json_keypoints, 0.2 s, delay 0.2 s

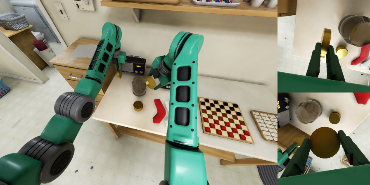R 566 231 322, 6 41 -91, -36 -84 -40, 66. L 559 503 240, 0 0 -100, 53 -85 0, 14. Base. Camera 255 50 697, 45 40 -80, 67 -74 0
{"right": {"points": [558.8, 181.6, 431.3, 581.7, 267.0, 339.4, 550.6, 194.3, 304.6]}, "left": {"points": [558.7, 502.4, 359.6, 567.5, 488.4, 239.6, 549.5, 517.0, 239.6]}, "base": [0.0, 0.0, 0.000]}

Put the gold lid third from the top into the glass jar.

{"right": {"points": [559.0, 180.9, 432.5, 579.7, 262.6, 338.8, 551.9, 198.1, 307.9]}, "left": {"points": [620.5, 440.2, 354.4, 625.6, 432.1, 234.4, 615.1, 449.1, 234.5]}}
